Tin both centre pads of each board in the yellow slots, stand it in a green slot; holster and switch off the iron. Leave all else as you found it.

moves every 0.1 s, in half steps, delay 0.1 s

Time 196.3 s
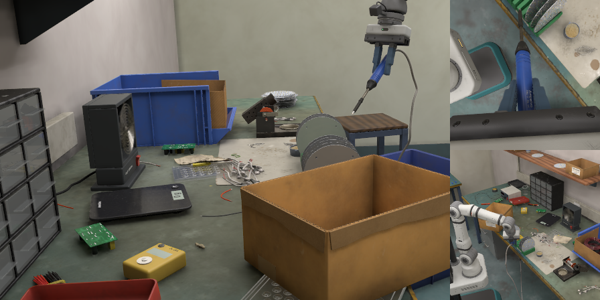C515 R605552621478596482426496567022e670481556

R514486590510512503500
R509490587510512503500
R505494585511514504500
R501494580512514506500
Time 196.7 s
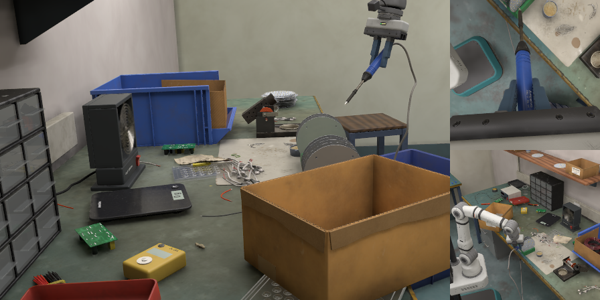C515 R608549640475596489431490572022e665481564

R498496580512516506500
R493500576512516506500
R489502574512516506500
R485502572512516506500
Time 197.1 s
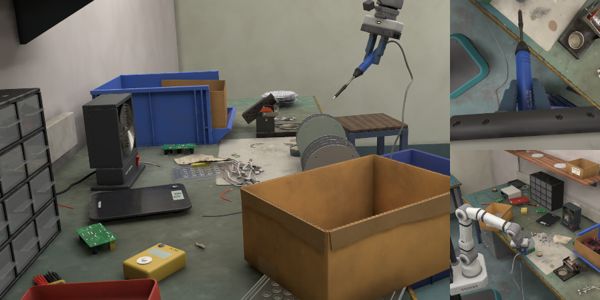C515 R608549657470596501441481578022e662482572

R484504571512518506500
R483506569512518506500
R481506567512518506500
R480508569512518506500
